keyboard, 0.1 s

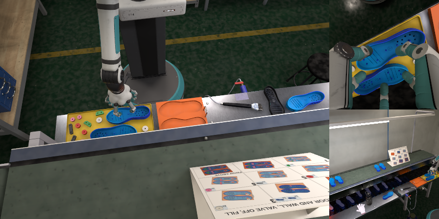R -198 914 466, 0 100 0, 29 0 -96, 77, tips 0 -47 147, 44 -14 147, 27 38 147, -27 38 147, -44 -14 147. Base. Camera 1035, 0 90 43, 100 0 0

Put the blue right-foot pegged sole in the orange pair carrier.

> d4 f8 s2 e2
